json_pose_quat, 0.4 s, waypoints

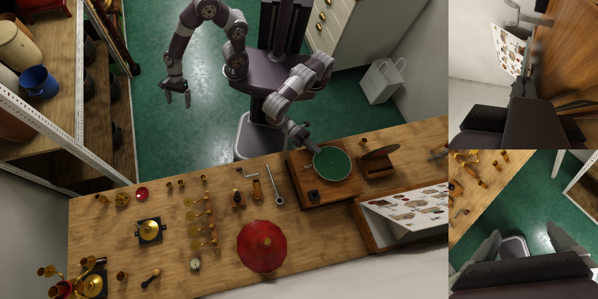R 287 -422 232, 43 5 -90, -15 -98 -13, 94. L 372 263 151, 58 82 1, 1 1 -100, 7. Base. Camera 919 -3 1289, -38 -13 -92, -22 97 -5
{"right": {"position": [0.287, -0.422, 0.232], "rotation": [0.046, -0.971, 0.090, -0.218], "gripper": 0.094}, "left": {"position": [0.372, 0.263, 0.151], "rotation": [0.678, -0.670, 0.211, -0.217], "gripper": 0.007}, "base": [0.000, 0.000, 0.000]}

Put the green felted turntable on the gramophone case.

{"right": {"rotation": [0.046, -0.971, 0.089, -0.218]}, "left": {"position": [0.371, 0.262, 0.147], "rotation": [0.681, -0.667, 0.210, -0.217], "gripper": 0.000}}
